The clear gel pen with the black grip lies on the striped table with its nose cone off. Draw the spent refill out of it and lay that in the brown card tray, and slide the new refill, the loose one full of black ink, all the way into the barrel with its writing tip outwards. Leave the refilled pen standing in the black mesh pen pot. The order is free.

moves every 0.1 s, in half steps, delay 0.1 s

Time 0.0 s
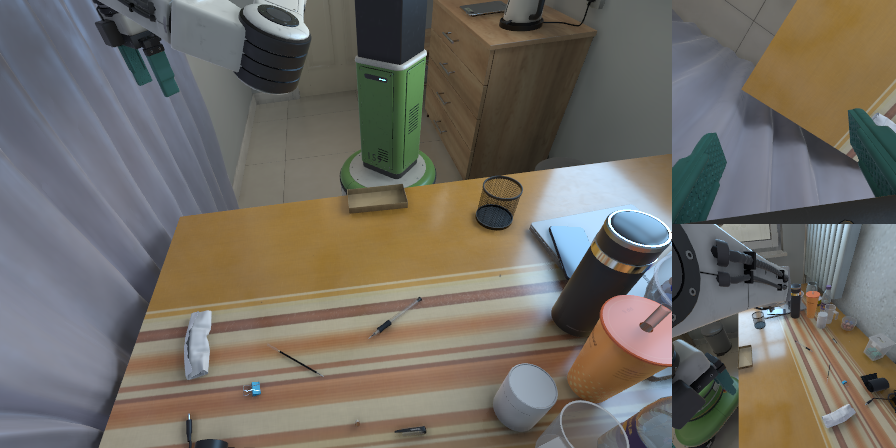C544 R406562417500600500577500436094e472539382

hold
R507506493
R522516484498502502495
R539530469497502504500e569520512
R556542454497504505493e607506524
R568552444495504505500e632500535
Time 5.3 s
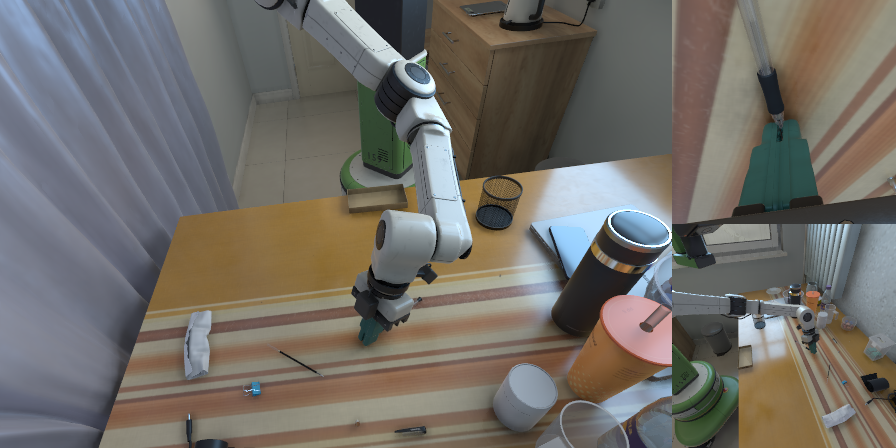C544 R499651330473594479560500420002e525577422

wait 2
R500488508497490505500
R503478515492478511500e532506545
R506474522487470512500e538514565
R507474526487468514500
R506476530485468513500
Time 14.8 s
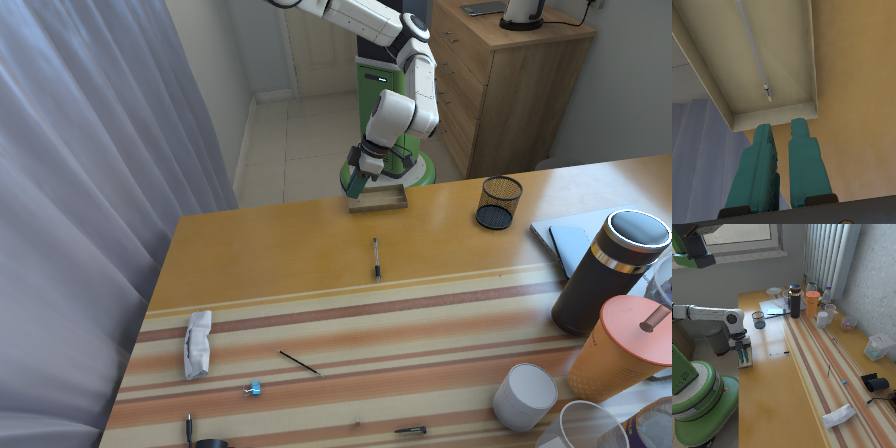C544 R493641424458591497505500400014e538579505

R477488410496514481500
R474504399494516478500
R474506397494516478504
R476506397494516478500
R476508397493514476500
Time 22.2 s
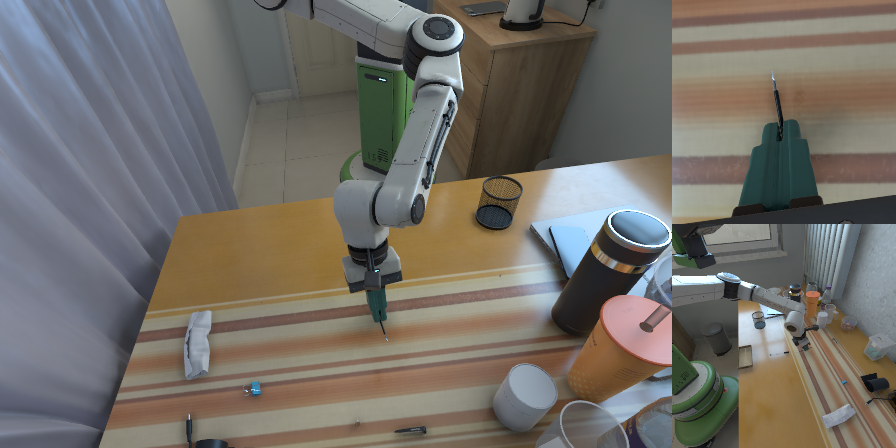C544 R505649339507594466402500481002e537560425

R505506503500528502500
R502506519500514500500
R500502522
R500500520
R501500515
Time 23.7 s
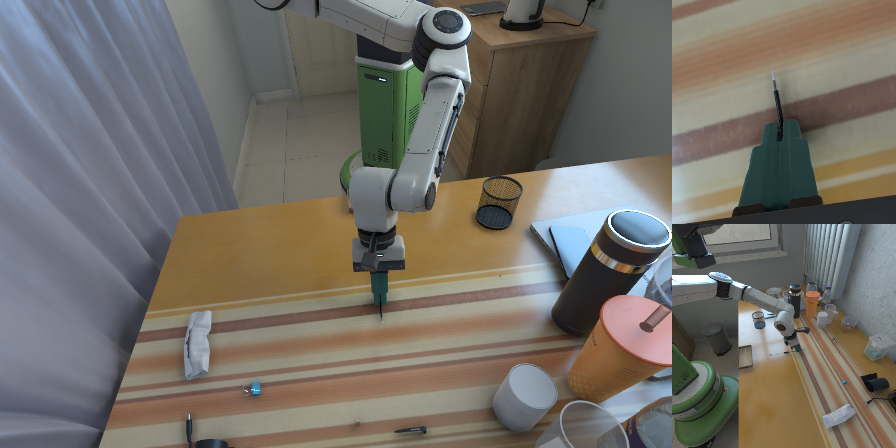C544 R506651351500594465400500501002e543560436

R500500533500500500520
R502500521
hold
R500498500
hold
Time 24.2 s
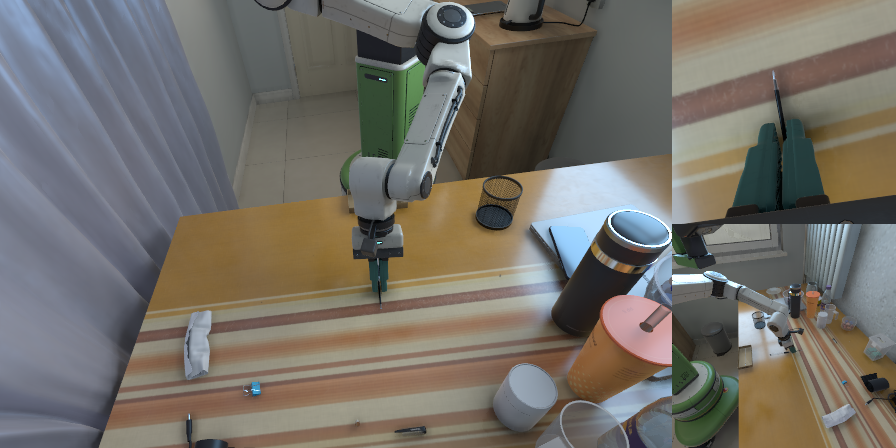C544 R506651358500594465400500501012e546560441

hold
hold
hold
R499500484
R499500465
R499500443
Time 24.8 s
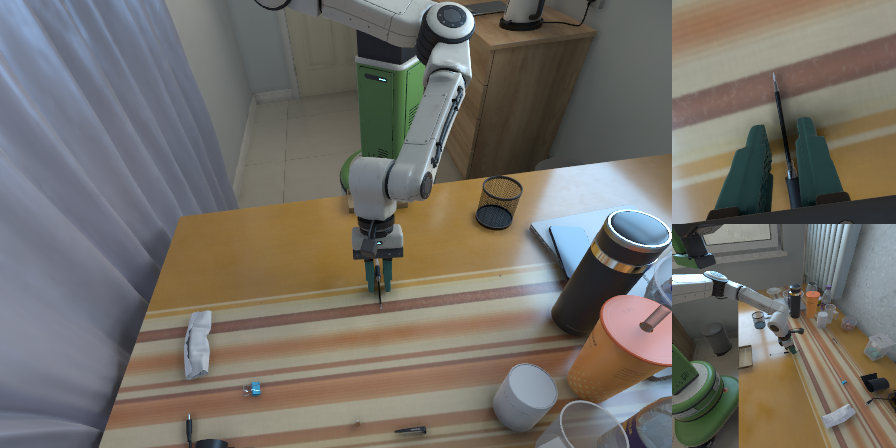C544 R506650356500594465400500501022e545560440

R498500428
R492500431
R484500446
R483502474500500500500e482498470
R482502498
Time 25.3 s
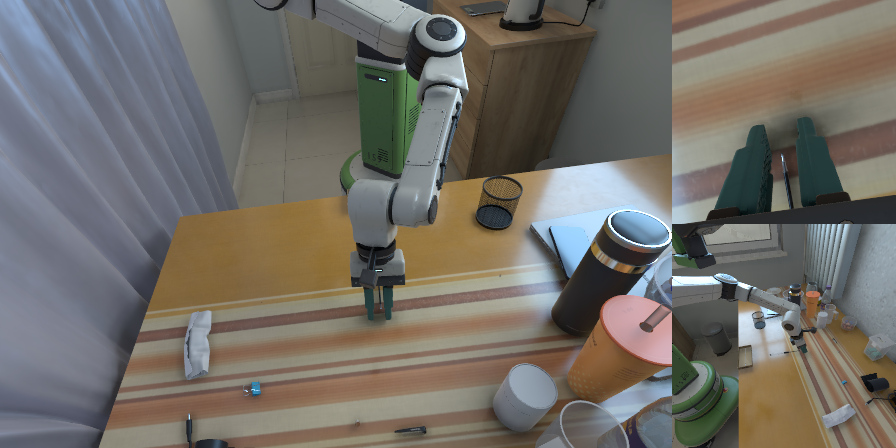C544 R505651341500594466400500501022e538561428

R489500516
R495498524
R500498531
R501498535
R502498539
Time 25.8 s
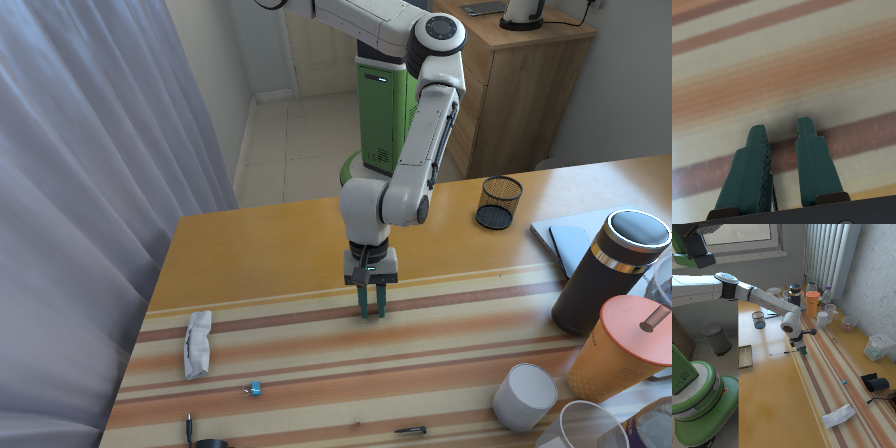C544 R502651344500594465400500501022e539560429

R500498541
R500500539
R499500535
R501500527
R502496521502500500500
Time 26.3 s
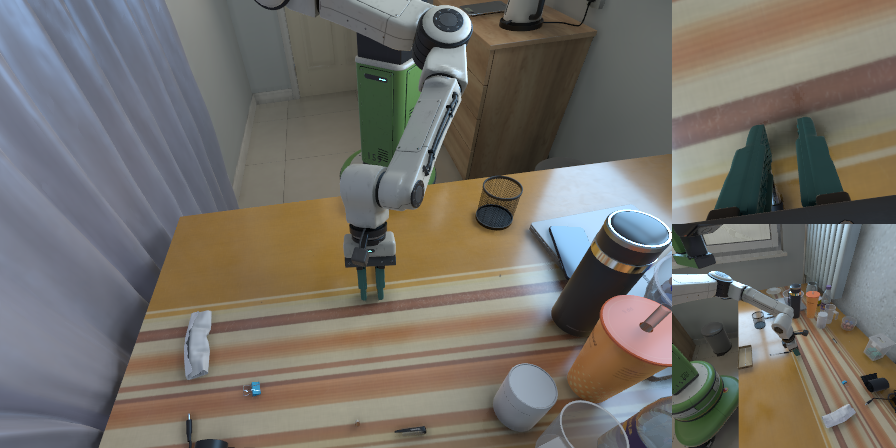C544 R502651354500594465400500501022e544559436

R502488513504500501500
R502480509510500500500
R504484513521500498500
R504494521533500498500
R507502526537500499500
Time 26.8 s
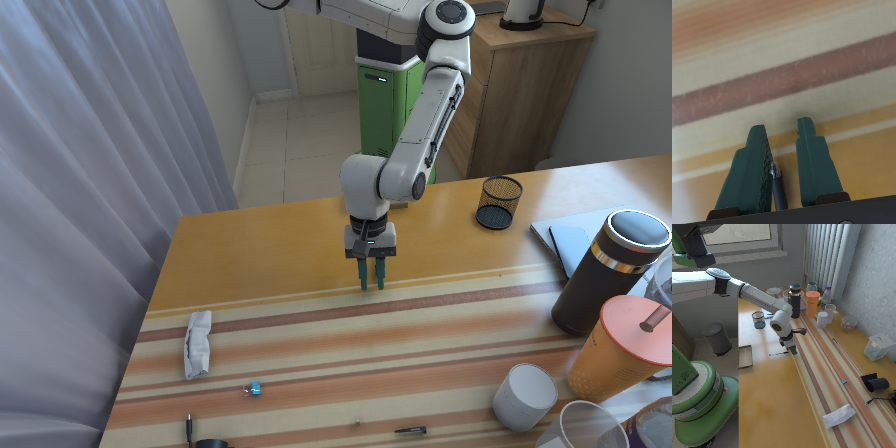C544 R503648358500596473400500501022e545556436

R507502526538500502503
R507502526538500502500
R507500526539500500500
R507500526539500500500
R507498526537500499500
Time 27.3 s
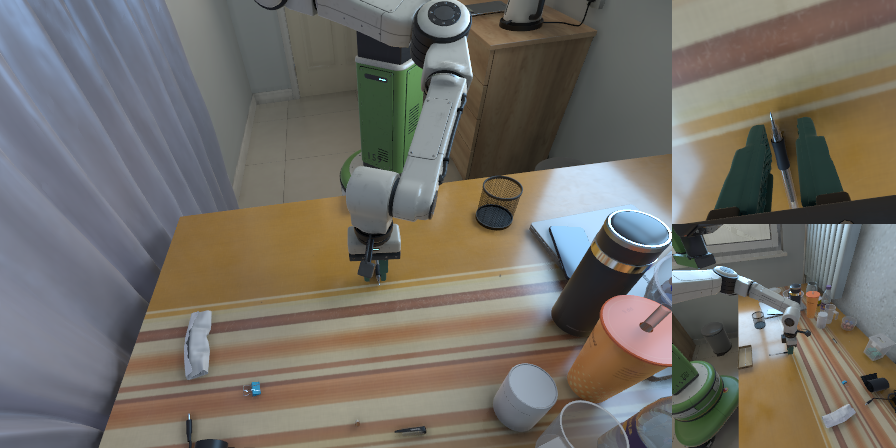C544 R505648365500600507400500501025e540555427

R505498524535500499500
R506498520531500500500
R504498511518500500500
R501498504
hold
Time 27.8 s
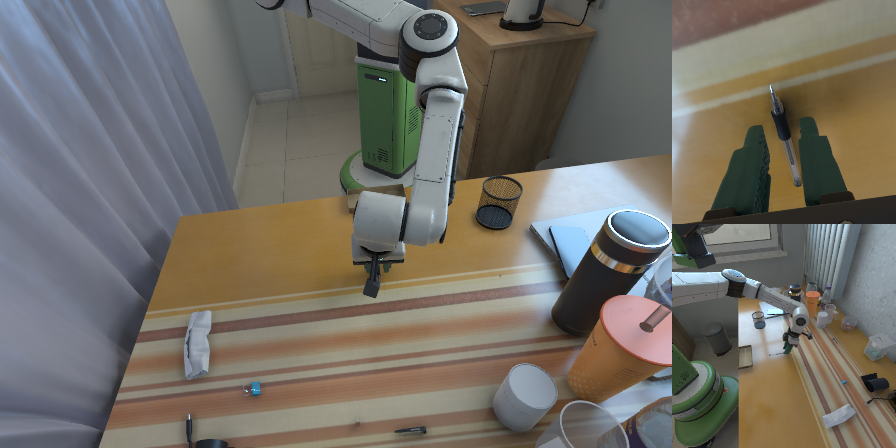C544 R506648370500594534400500501025e534556419

hold
R500506500500500500497
R502514498500500500495
R500516498
R500512498
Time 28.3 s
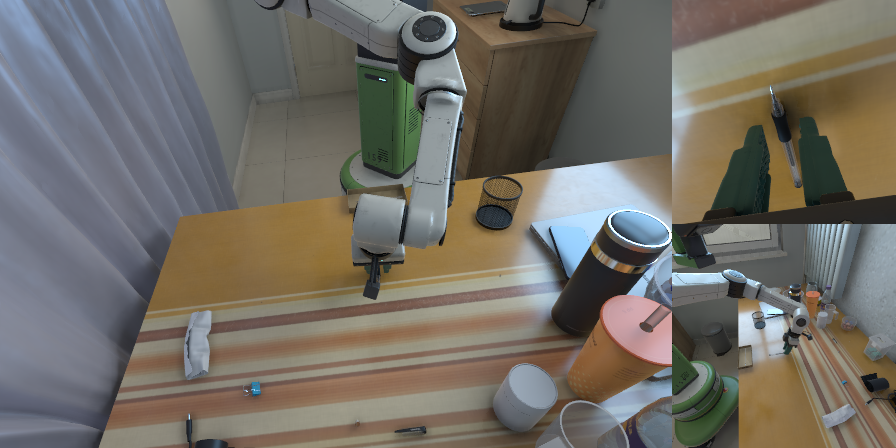C544 R506649370500594534400500501025e533557418

R500508498
hold
hold
R500498502500500500480
hold
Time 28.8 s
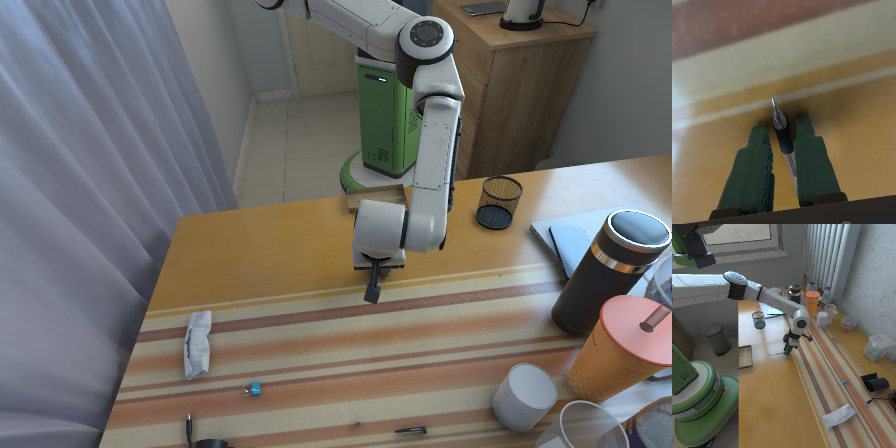C544 R506651369500594534400500501020e532559418

hold
hold
hold
hold
R502482500495496497500e512476502
R506460499489492494500e525462515
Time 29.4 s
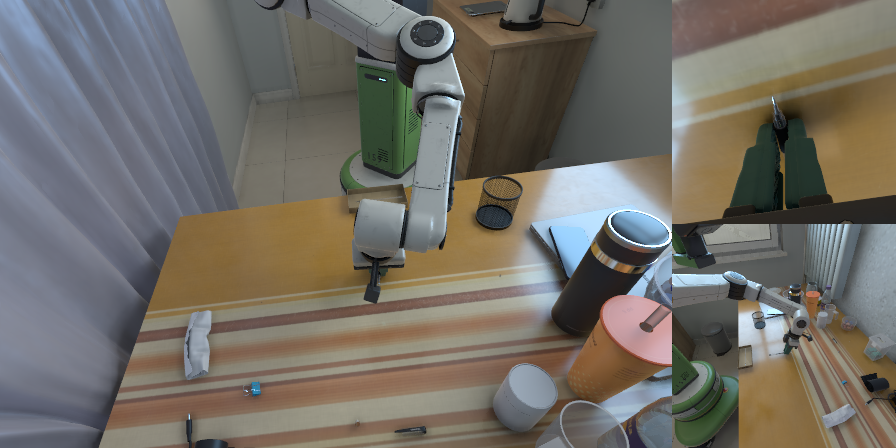C544 R506651370500594534400500500010e532558418

R514432501484488491500e538446526
R522416504478484487500e547438542
R531414508475480485500e549428551
R538422512473480484500e544430554
R544432513473480484500
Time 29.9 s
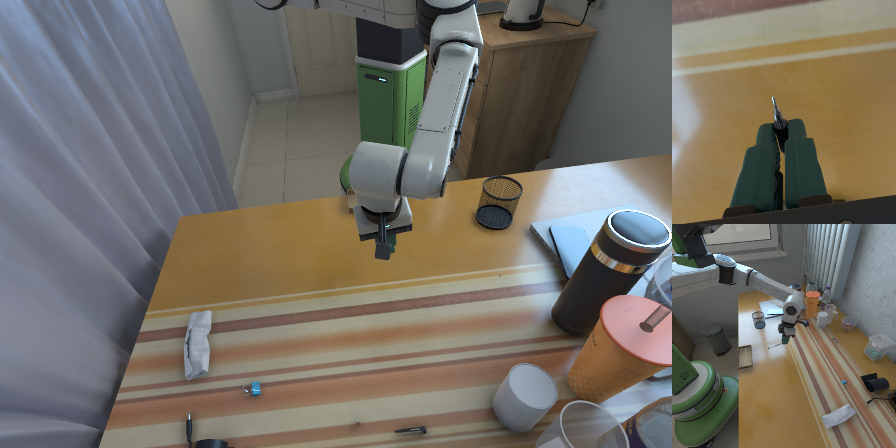C544 R512633371508598516402510486010e542544426

R548438516471480484500
R552440517471478484500
R552440517471478484500
R554442517473480484500
R555444519473480482500
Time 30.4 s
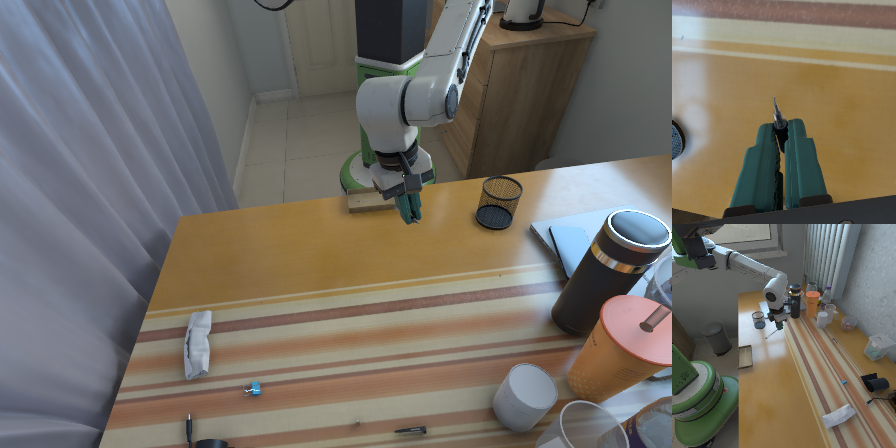C544 R525616375521597493408517464010e551529443

R559448520471478482500
R561452522471478484500
R566458526471480484500
R570464528473480482500e508474569
R576472530471480482500e505484566
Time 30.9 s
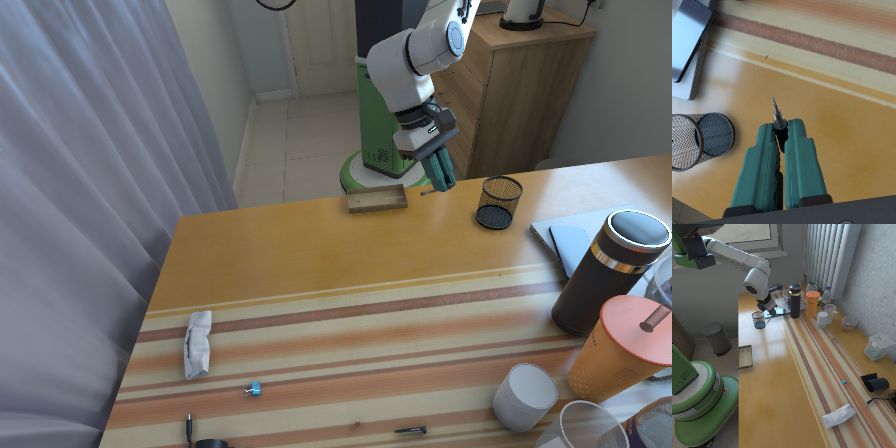C544 R541604381538588474420518443010e555520460

R581478533471478484500
R588488538471478484500
R592494539471480482500
R596498542473480482500
R595500544473478484500
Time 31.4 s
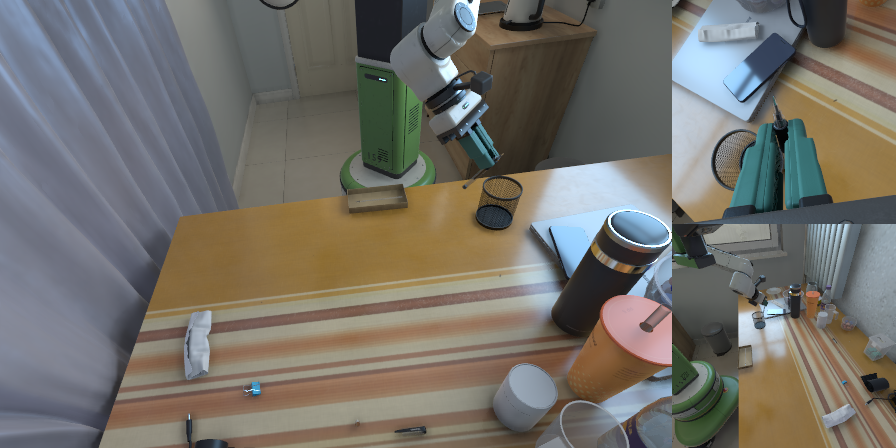C544 R563600390557573462435512425010e556519480

R595500544471478484500
R588500540473480484500
R569500532480486486500
R544500523487490491500
R522500511493496494500
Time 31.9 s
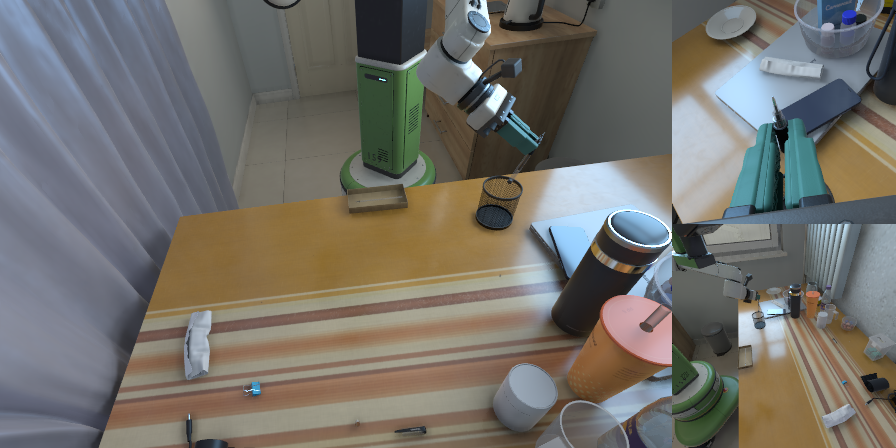C544 R585600400572556458449501414010e554529497

R507498504
R500498500500500500500
hold
hold
R498516500
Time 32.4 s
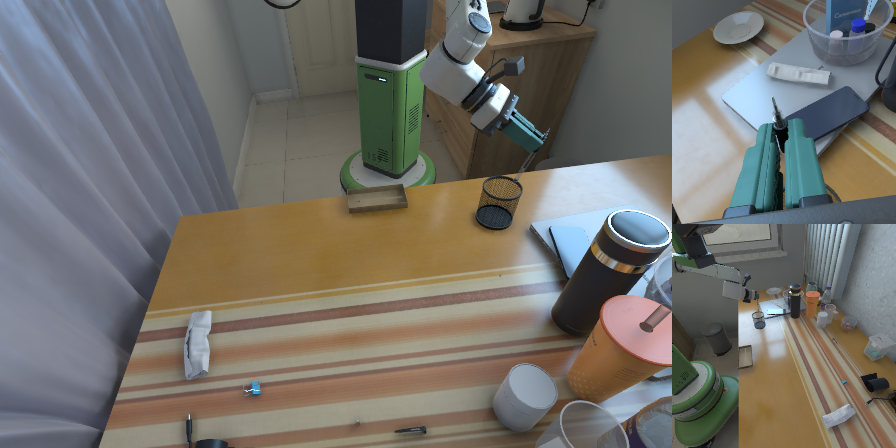C544 R587600400573554458450500413010e554530499

R496536501
R493560503e498554500
R493574505
R493580507
R491576504
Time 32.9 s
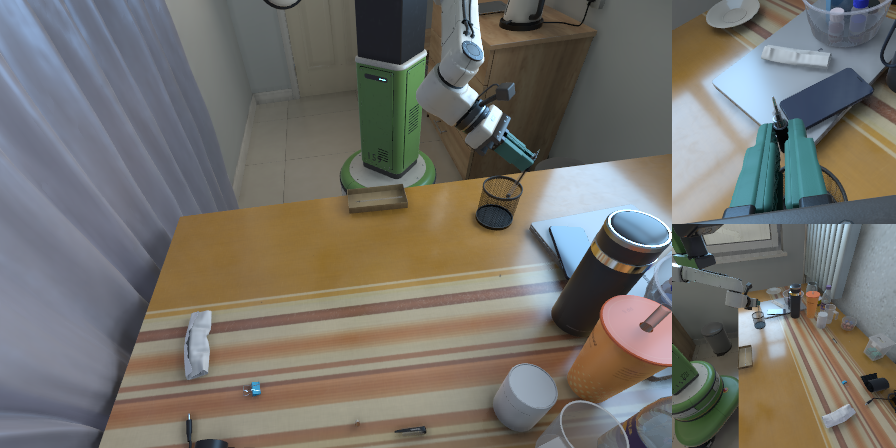C544 R585613401573554458450500413010e553540499

R493562505
R495544503
R498532502
R496528501
R496516501
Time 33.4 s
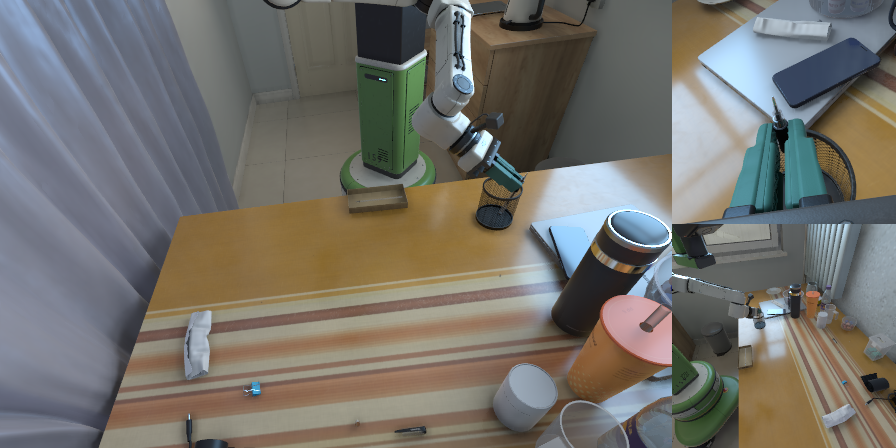C544 R584627402573554458450500414010e552550497

R500504502
hold
hold
R500502500500500500510
hold
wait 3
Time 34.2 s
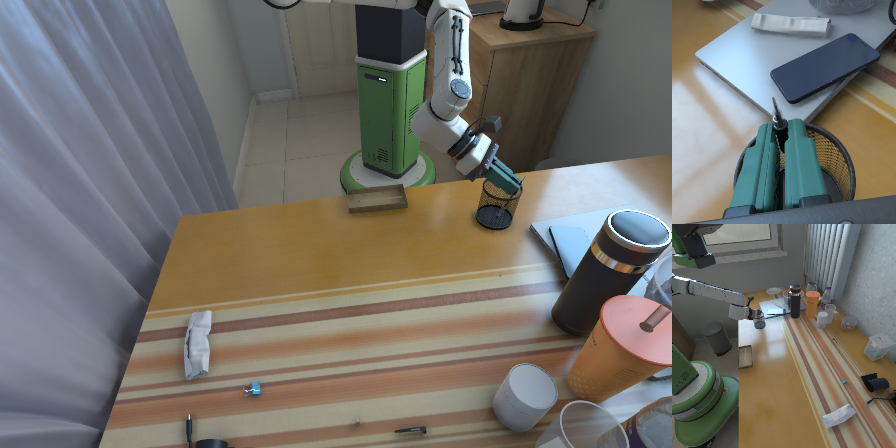C544 R584628402573554457450500414013e552552497

hold
R495490503
R488478510
R479462514500498500508
R470446516e499472524
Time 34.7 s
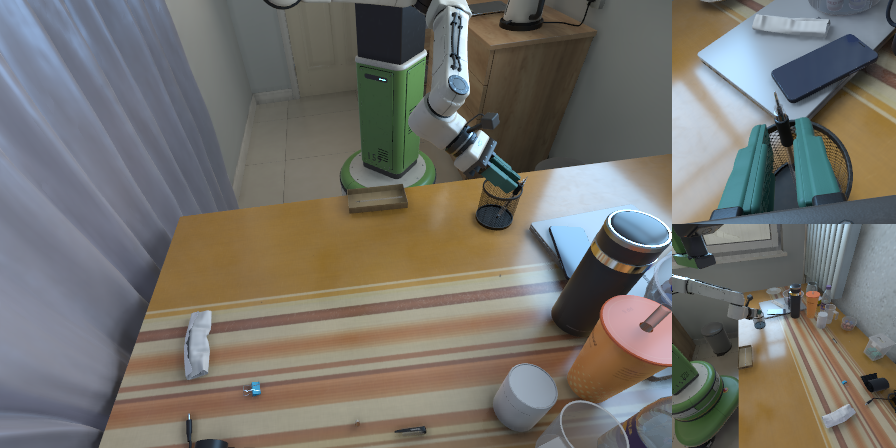C544 R582625403573554458450500414024e552551498

R465432520500500500516
R467420522
R472426517500500500514
R479446512
R487470505
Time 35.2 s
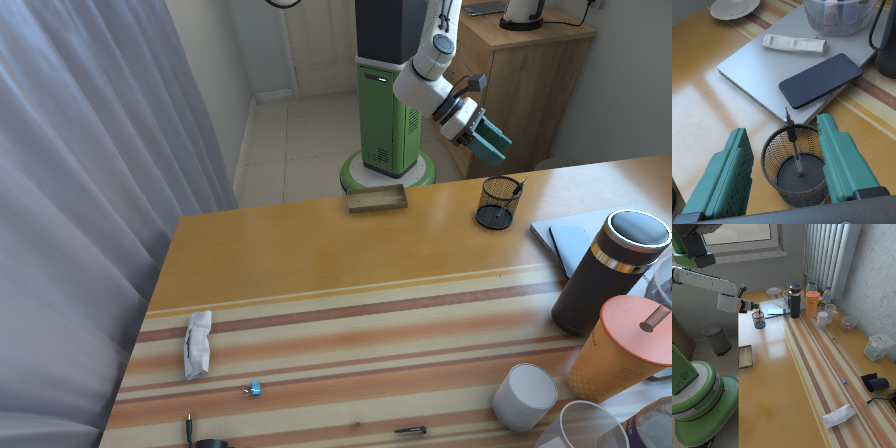C544 R574608408573554458450500413050e552540504

R496486501
hold
R500500500
hold
hold
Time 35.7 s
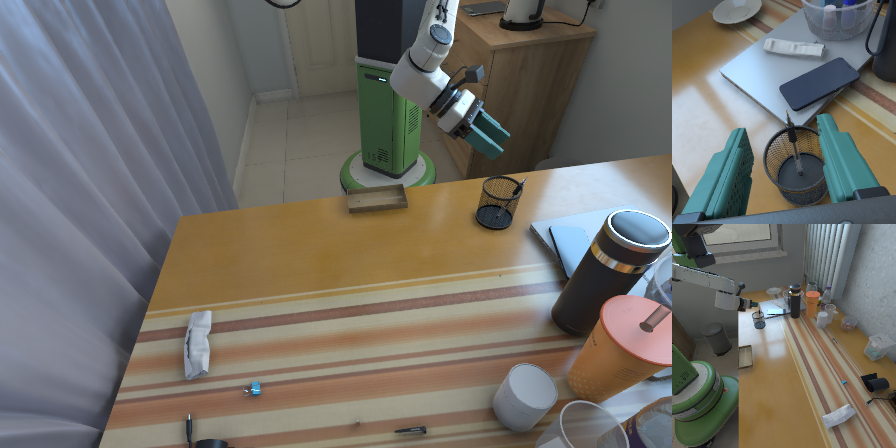C544 R573605408573554458450500413050e552537505

hold
hold
hold
hold
hold
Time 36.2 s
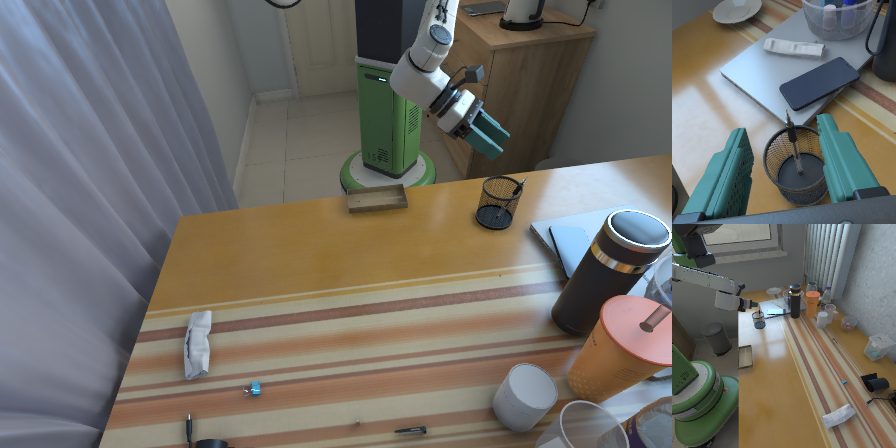C544 R573605408573554458450500413050e552537505

done
